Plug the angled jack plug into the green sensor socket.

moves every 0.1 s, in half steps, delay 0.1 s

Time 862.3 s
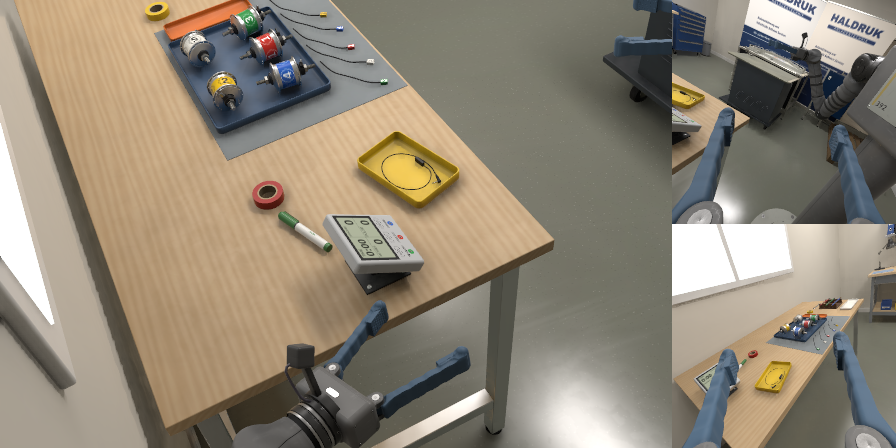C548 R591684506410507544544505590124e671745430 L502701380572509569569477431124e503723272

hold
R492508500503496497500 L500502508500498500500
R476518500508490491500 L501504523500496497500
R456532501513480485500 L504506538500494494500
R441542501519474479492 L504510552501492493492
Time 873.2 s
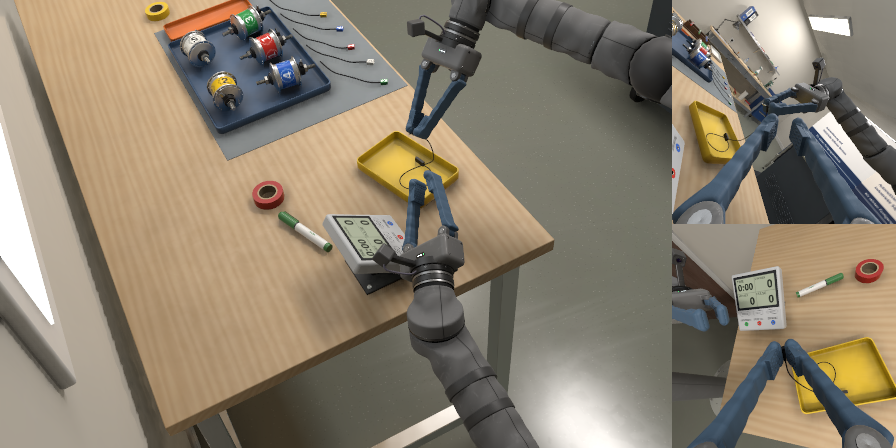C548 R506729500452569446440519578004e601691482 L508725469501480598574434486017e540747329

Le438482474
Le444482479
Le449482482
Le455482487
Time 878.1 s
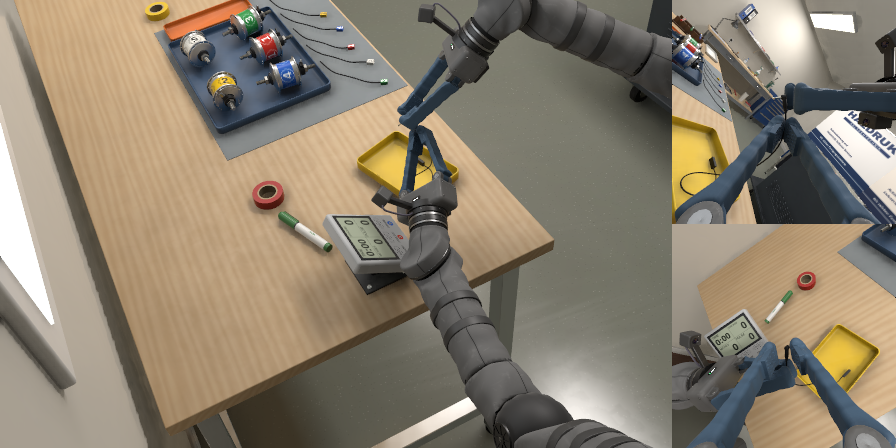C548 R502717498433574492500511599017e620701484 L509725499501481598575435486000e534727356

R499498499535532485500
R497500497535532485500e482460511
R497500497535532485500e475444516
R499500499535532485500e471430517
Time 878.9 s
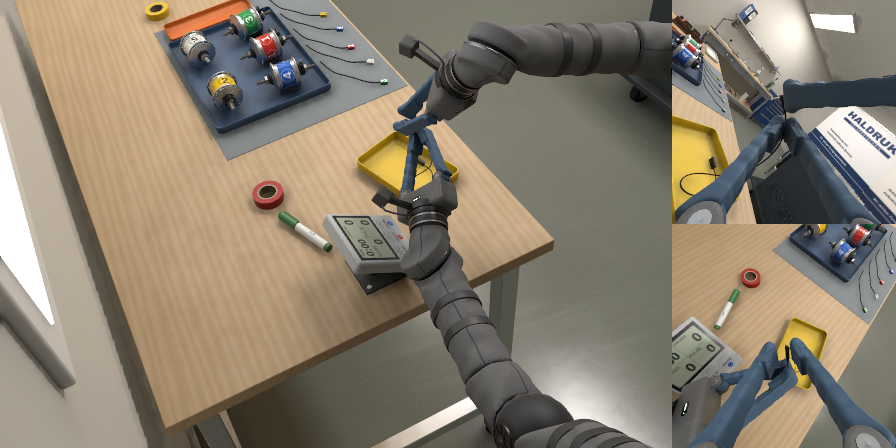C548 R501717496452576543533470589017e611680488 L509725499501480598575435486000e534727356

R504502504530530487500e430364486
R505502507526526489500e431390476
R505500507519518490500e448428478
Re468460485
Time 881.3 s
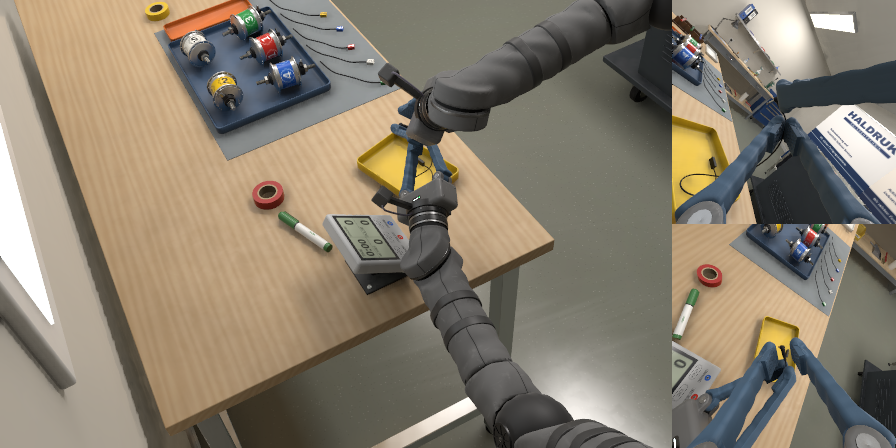C548 R501718497468569565545450574017e599659484 L509725499501481598575435486000e534727356

hold
hold
hold
hold
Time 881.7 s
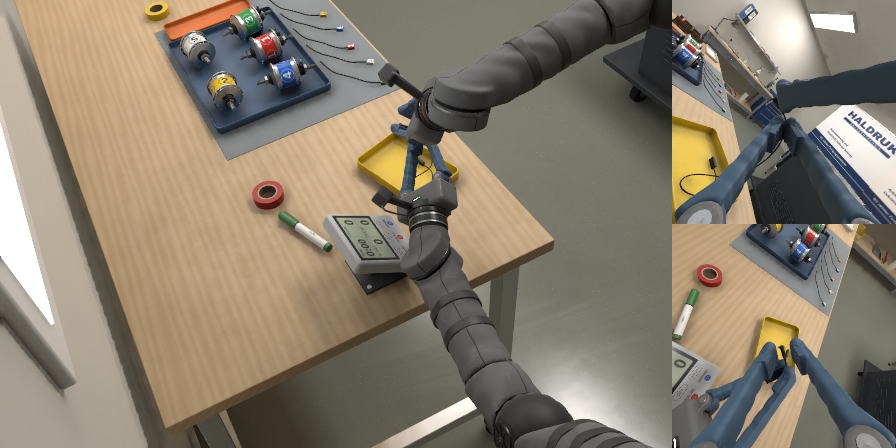C548 R501718497468569565545450574017e599659484 L509725499501481598575435486000e534727356

hold
hold
hold
hold
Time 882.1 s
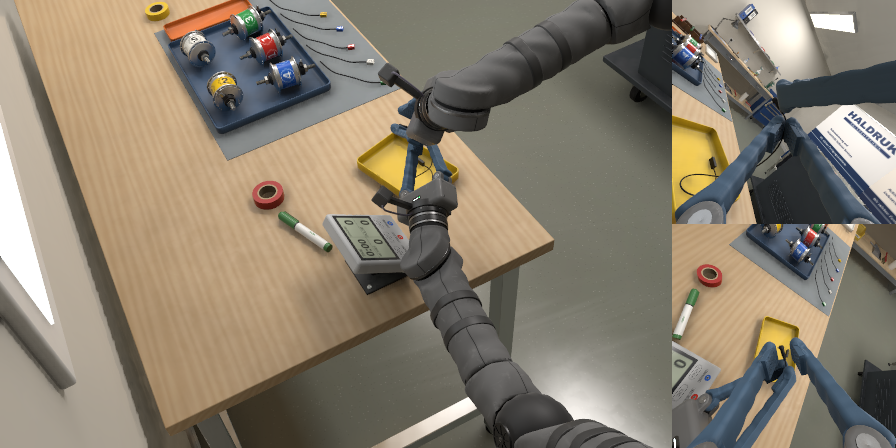C548 R501717497468569565545450574017e599659484 L509725499501481598575435486000e534727356

hold
hold
hold
hold
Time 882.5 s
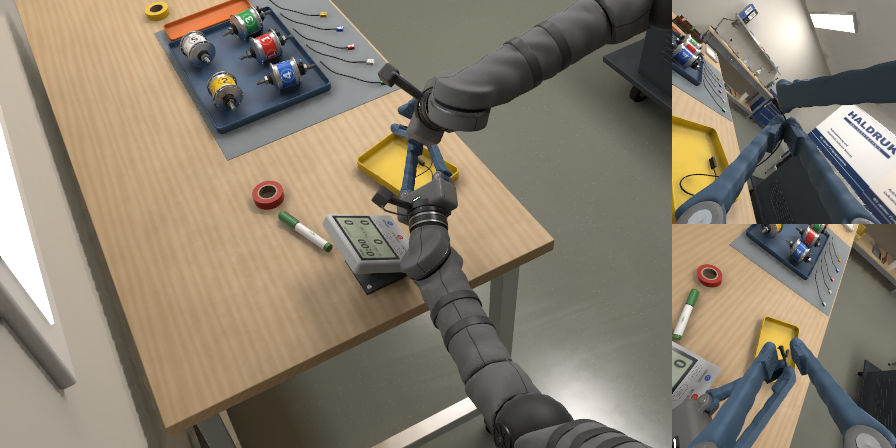C548 R501717497468569565545450574017e599659484 L509725499501481598575435486000e534727356

hold
R499506501488500495500e501492499
R499510504475498489500e503486500
R498512506465496485500e503486500
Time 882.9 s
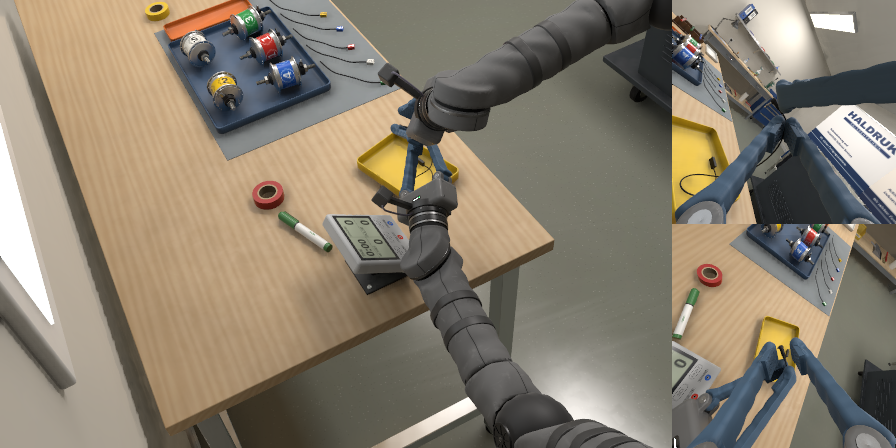C548 R501718497469571563544452576017e599658484 L509725499501481598575435486000e534727356

R496512504461496484500
R497512503459494483500
R497512503459494483500
R497512503458494484500
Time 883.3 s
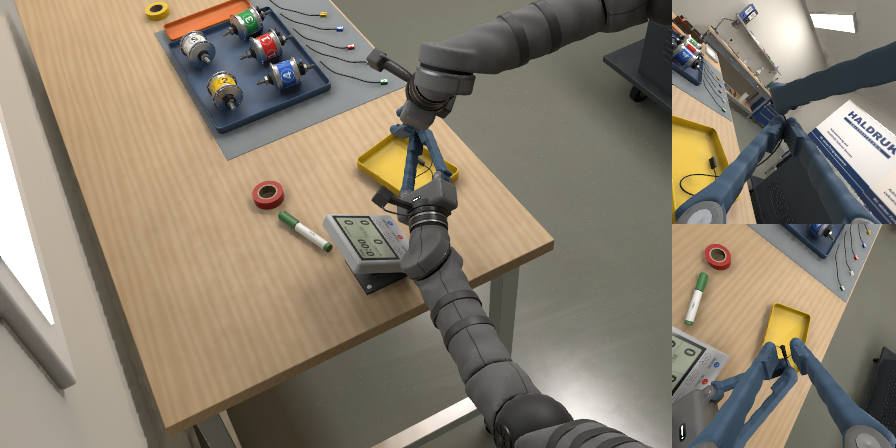C548 R501721498477587543537467587017e598657484 L509725499501481598575435486000e534727356

R497512503458494484500
R497512503458496484500
R497512503461496484500
R497510503467496486500
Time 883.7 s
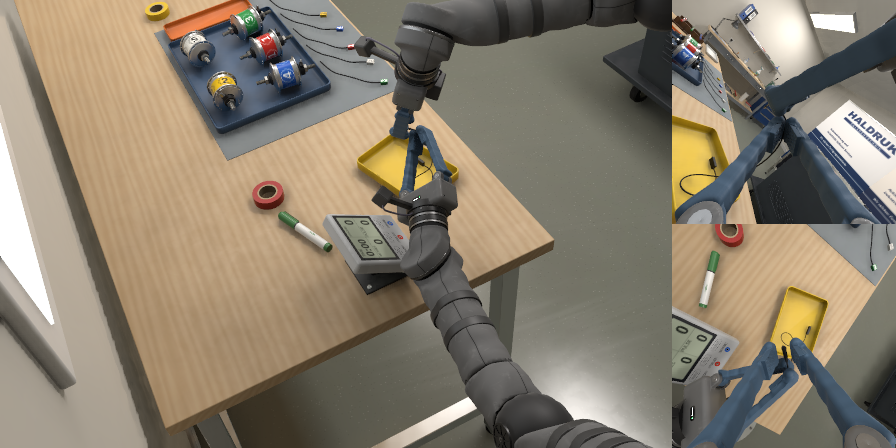C548 R500722499484596524533483593017e594658482 L509725499501481598575435486000e534727356

R499508501474496490500
R499504501484498494500
hold
hold
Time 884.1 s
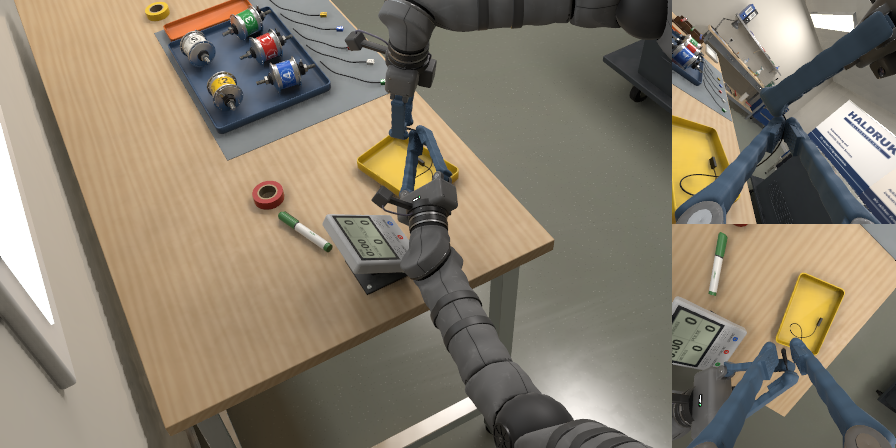C548 R500724499489599509531494595017e590659480 L509725499501481598575435486000e534727356

hold
hold
R500502500500498492500
R500504500499498483500
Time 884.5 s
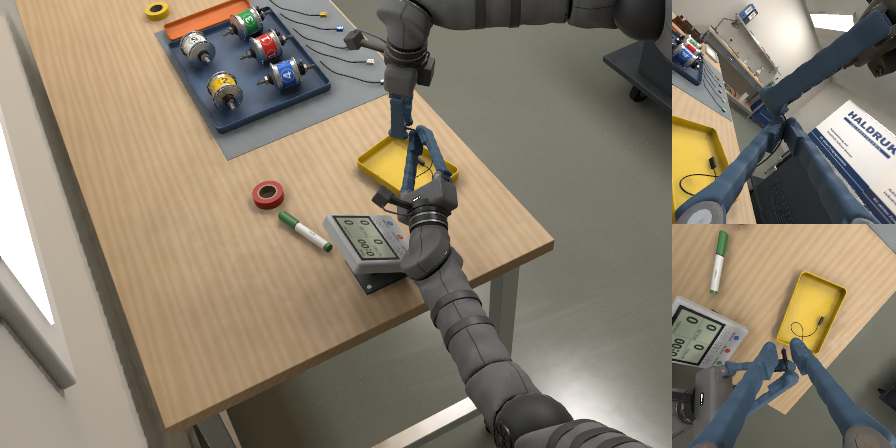C548 R500724499490599509530494595017e589659479 L509725499501481598575435486000e534727356

R501502499499498483500
hold
hold
hold
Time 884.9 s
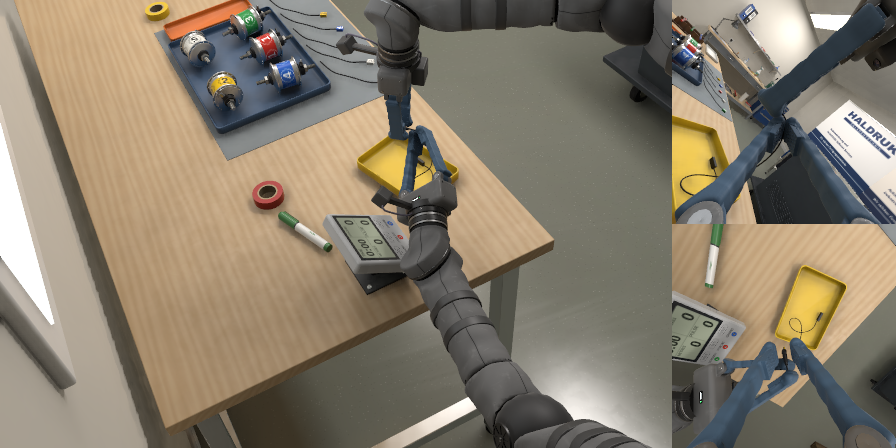C548 R500724499497600508529493595017e584658476 L509725499501481598575435486000e534727356

hold
R500500500500500500483
hold
hold
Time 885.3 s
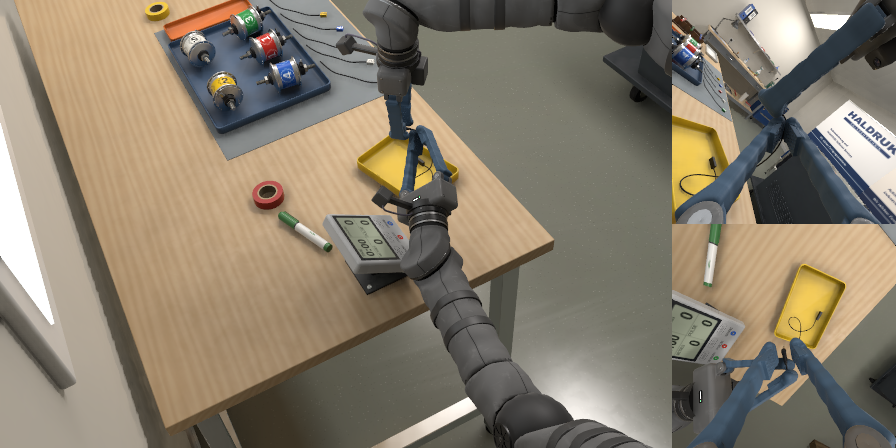C548 R500724499497600508529493595017e584658476 L509725499501481598575435486000e534727356

hold
hold
hold
L500500500500500500524
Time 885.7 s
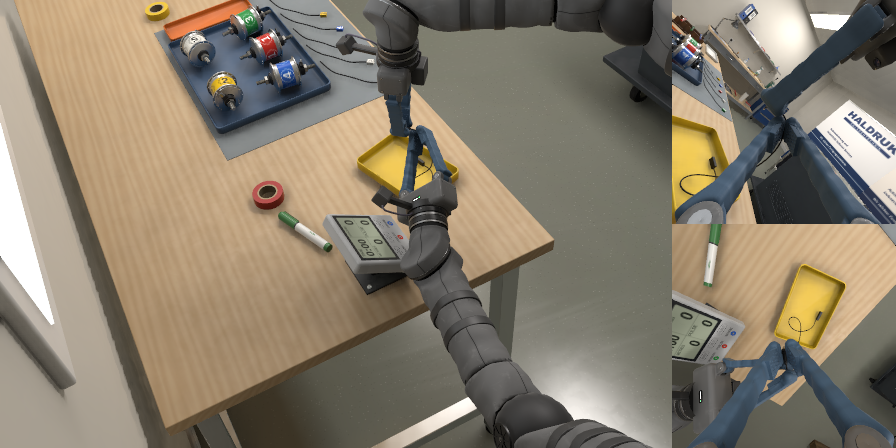C548 R500724499497600508529493595004e584658476 L509725499501481598575435486000e534727356

hold
hold
hold
L500500497
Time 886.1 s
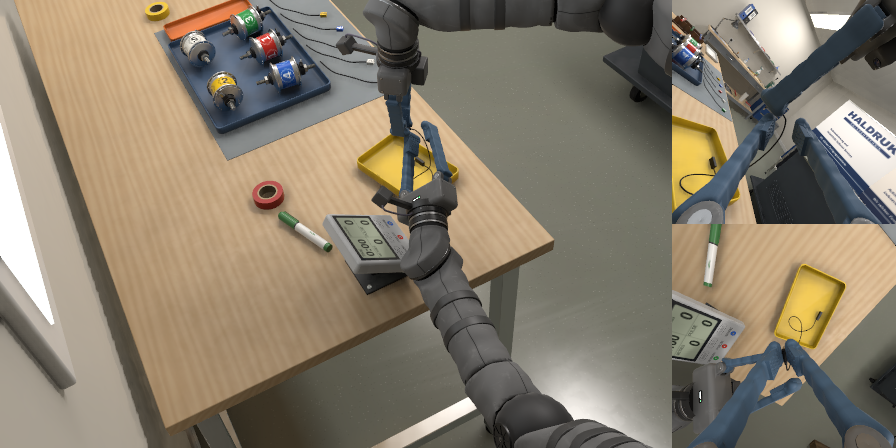C548 R500724499497600508529493595004e584658476 L509725499501481598575435486024e534727356

L495500482499502501500
R499502499 L491500462499504504500
R501504493500496503500 L481496440494508510500e429516426
R502510486499492504500 L474492426488510516500e397500408
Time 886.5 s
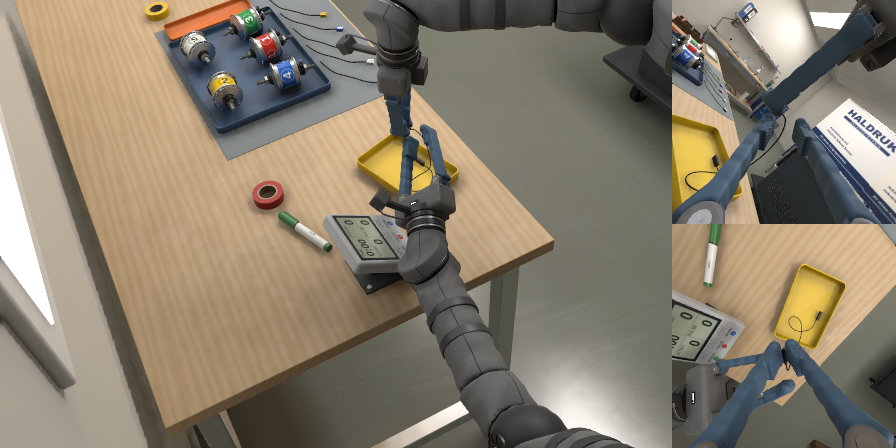C548 R500724499497600508529493596004e584658476 L507725494503482598576437486024e530730350

R505516473499484507500 L464484420486514519500
R508522461499478510500 L459484420484516521500
R510528447499470516500 L453484421483518522500
R510534437498464520500 L450486421484518524500
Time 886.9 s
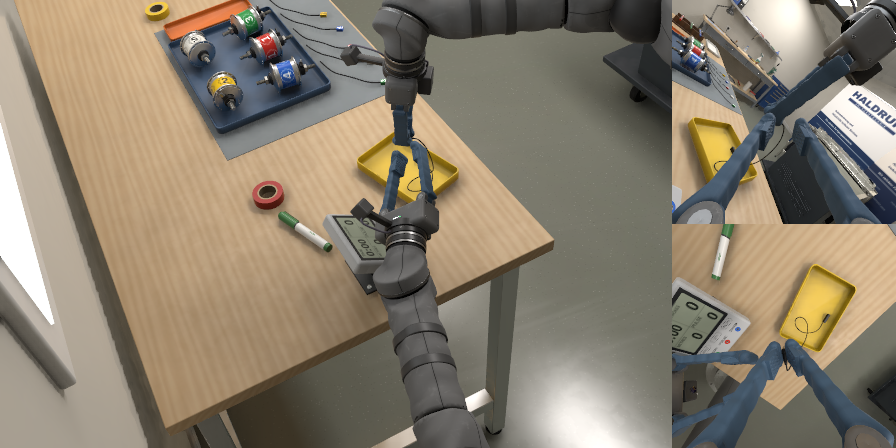C548 R501727493491599508518494598004e590660480 L501722481512491599582445485024e510725335

R512538433497462521500 L453494426484516521500
R513538431497460521500 L461504433488512516500
R512538433496460520500 L473514446
R510538434497458521500 L483520458
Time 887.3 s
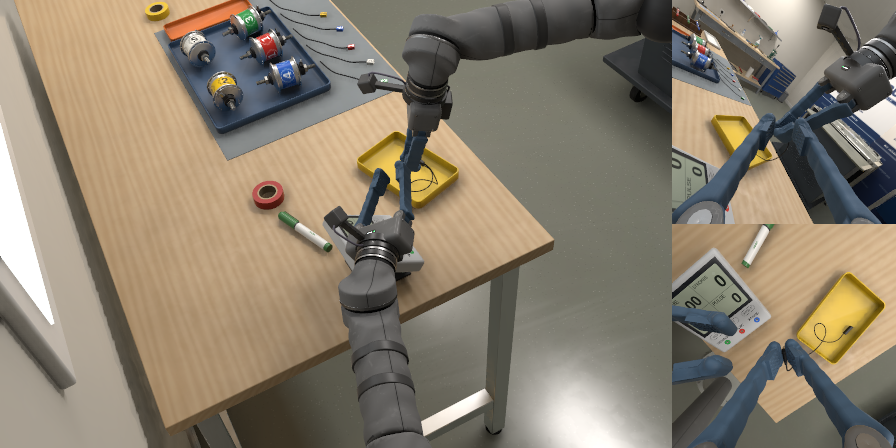C548 R503733482478597504497495600004e601666485 L494722470519500598586452483024e499717324

R509538436497460521500
R508538437497460521500 L497508489
R507534442497460521500
R505536443497458521500
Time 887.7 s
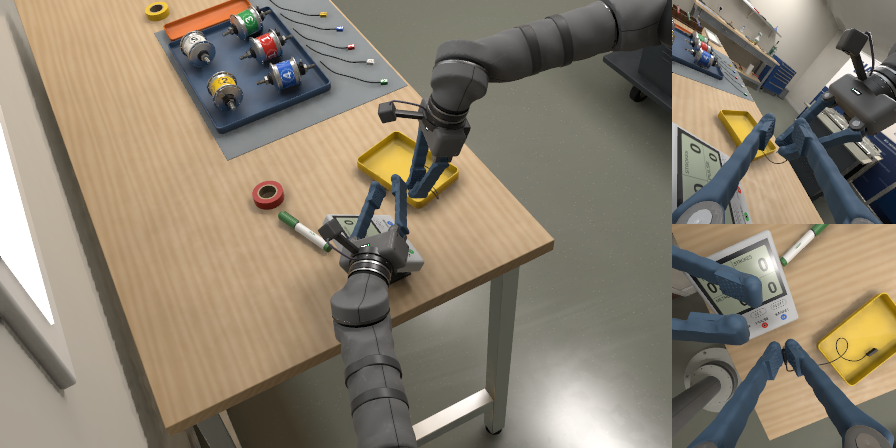C548 R505740471466594495472494596004e608672488 L493724467520500598586452483024e498718322

R503534449497458521500
R502534453497460521500
R500534457497460521500
R498532463497460521500
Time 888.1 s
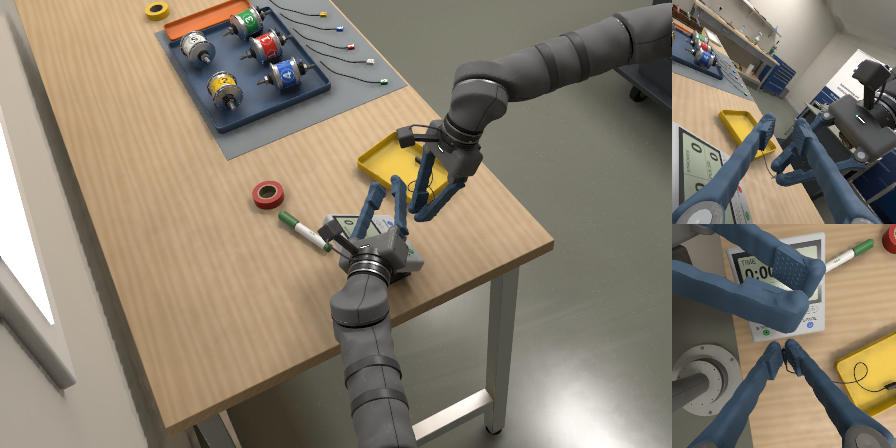C548 R505746463457589485451491587004e614678489 L493724467520500598586452483024e498718322

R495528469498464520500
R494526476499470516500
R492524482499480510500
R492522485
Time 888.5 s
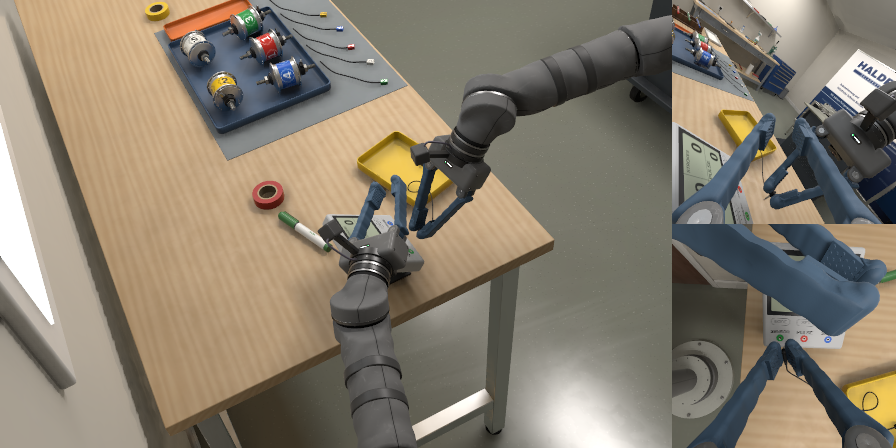C548 R504750460453585478440487579004e616682488 L493724467520500598586452483024e498718322

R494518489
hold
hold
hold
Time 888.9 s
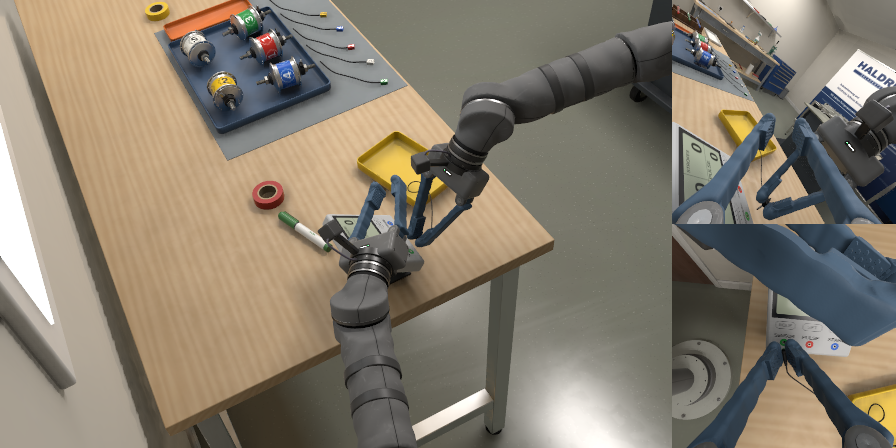C548 R503752458453585477438487578004e615684488 L493724467520500598586452483024e498718322

hold
R500500500499500504500
R497502500494500510500
R499502499491498516500
R499504499487498521500
R499502499486498522500
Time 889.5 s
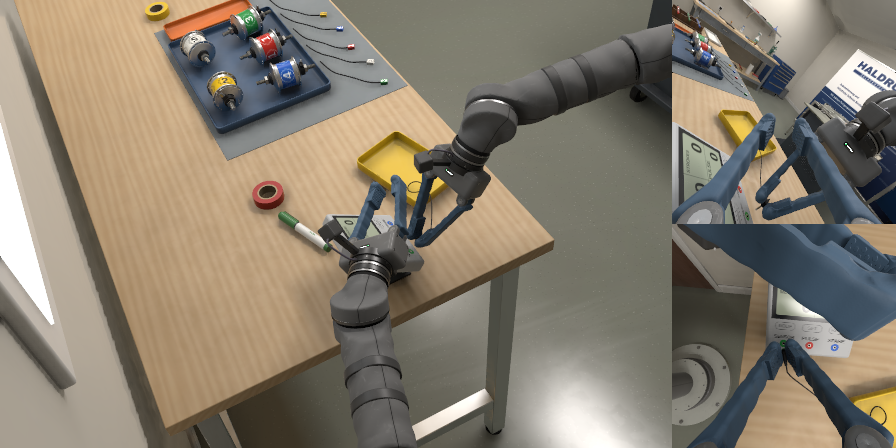C548 R503752458448582474439486578004e619686488 L493724467520500598586452483024e498718322

R499502499486498522500
R496504499488498516500
R496508499494500510500
R494510498
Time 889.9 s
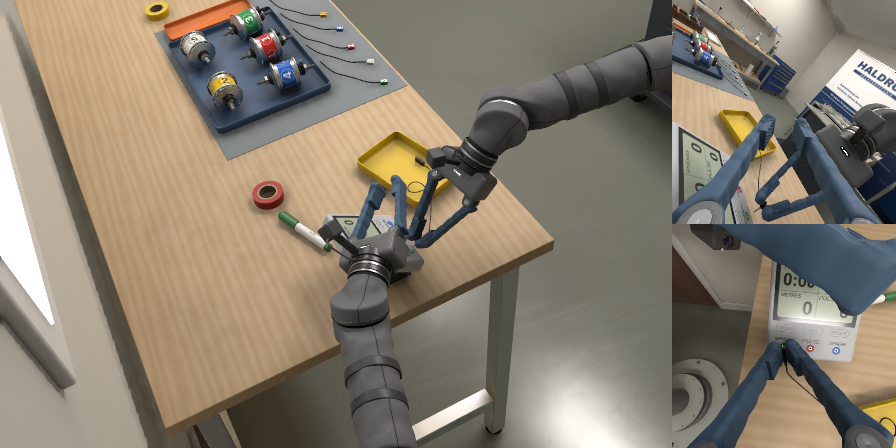C548 R502753458440573468439485578004e623690488 L493724467520500598586452483024e498718322

R494510498
R494510498499500501500
R494510498
R497508497
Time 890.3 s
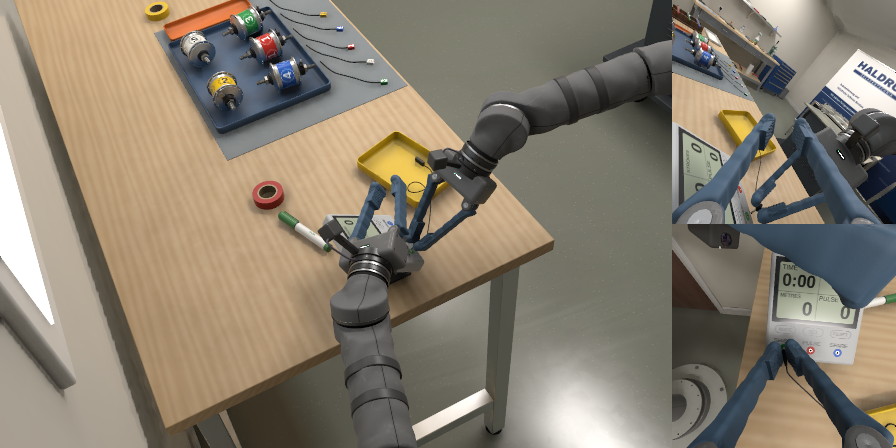C548 R502754457439572467440485578004e623692487 L493724467520500598586452483024e498718322

R496508496
R496508496
R494510498
R493510496
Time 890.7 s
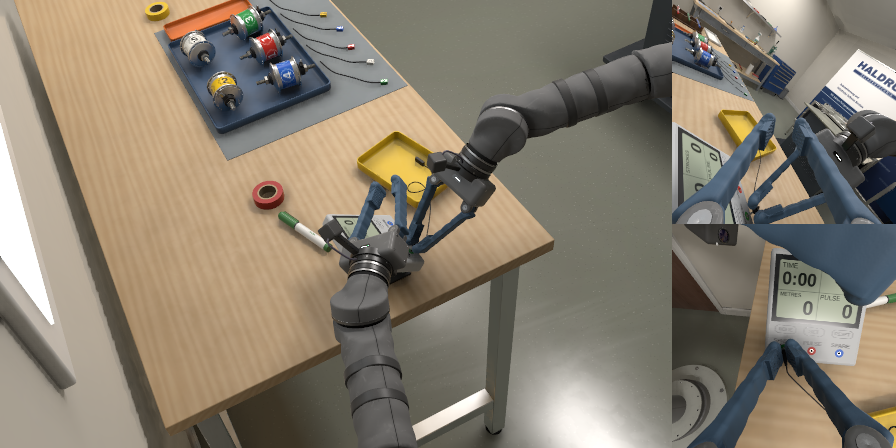C548 R501755457439572467440485578004e622692487 L493724467520500598586452483024e498718322

R493512496
hold
hold
hold
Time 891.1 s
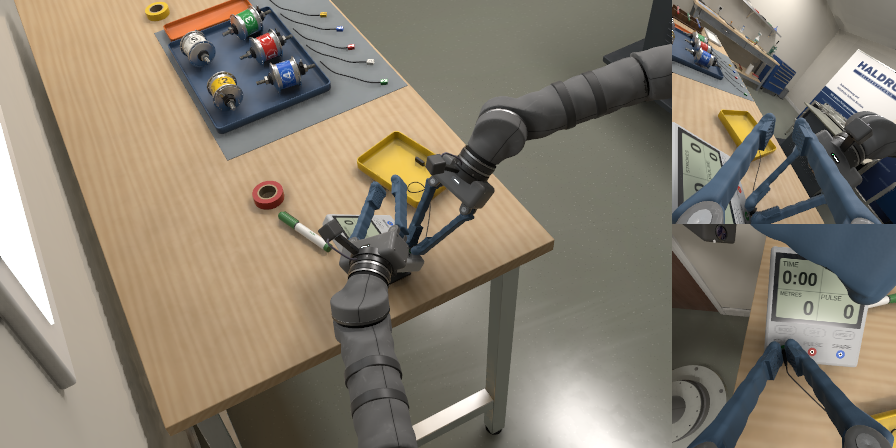C548 R501756457439572467440485578004e622693487 L493724467520500598586452483024e498718322

R499504499500500500510
R500500500500500500507
hold
R500498500501500499500
R503496500506502490500
R506494500512502481500
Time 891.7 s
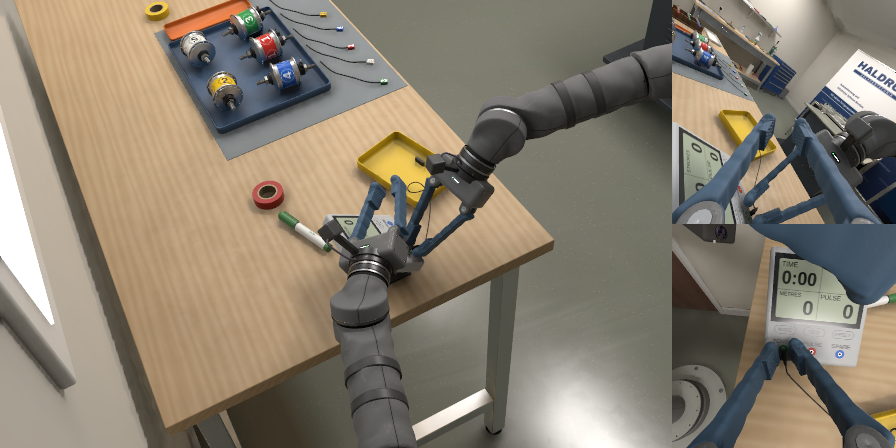C548 R501756457441574468440485578013e622692487 L493724467520500598586452483024e498718322

R506490502517504472500
R504490504518504471500
R504492504514504478500
hold
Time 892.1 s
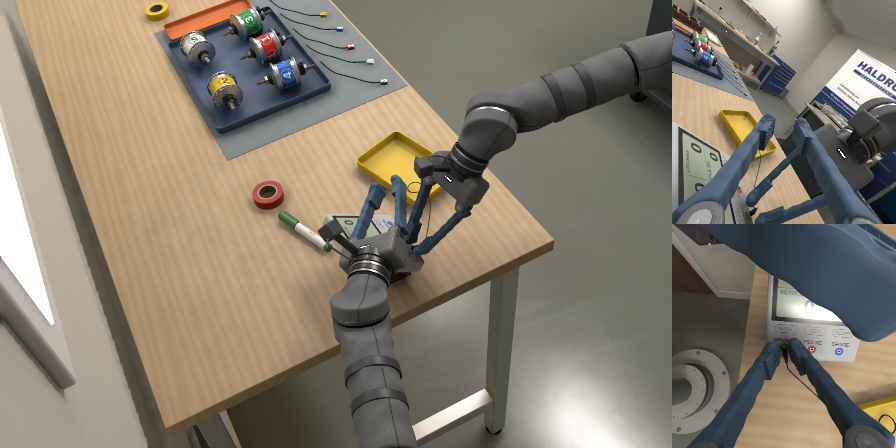C548 R502755457450583476439487578013e615686487 L493724467520500598586452483024e499718322

hold
hold
hold
R500500500500498500487
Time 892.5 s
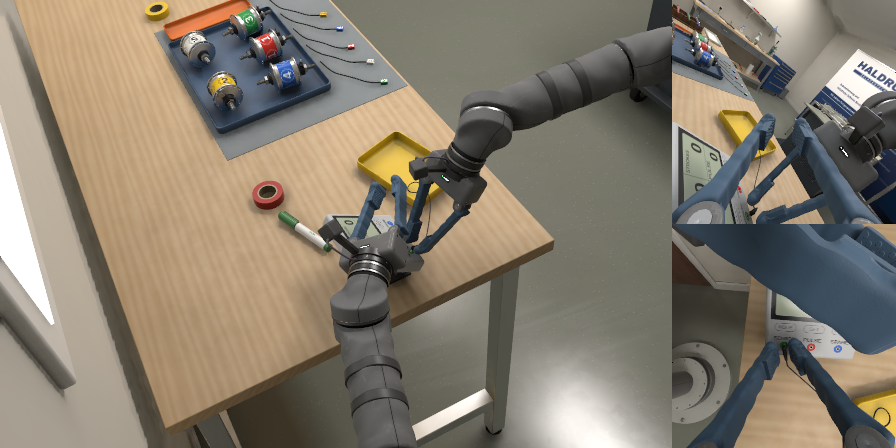C548 R502754458452585477439487578013e614685487 L493724467520500598586452483024e498718322

hold
hold
R499500499500500500500
hold
hold
